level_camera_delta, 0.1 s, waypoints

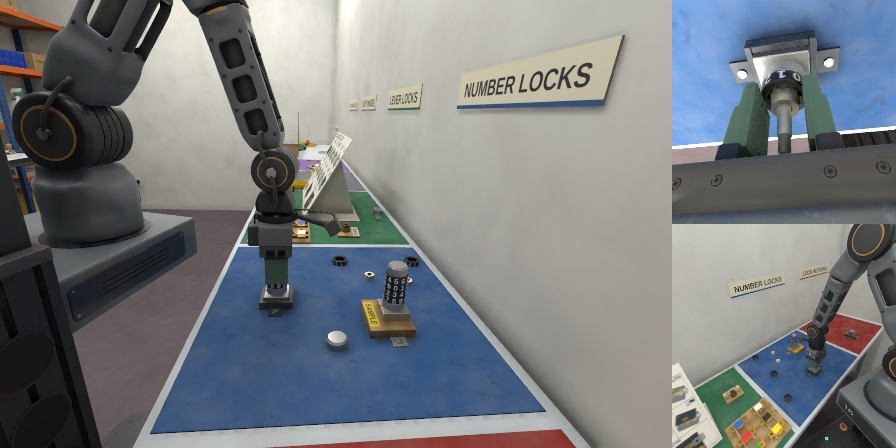R -95 277 526, -1 100 0, 13 0 -99, 30. Base. Camera 338, 2 32 95, 100 -5 0

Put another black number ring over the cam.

R500492500500502500528
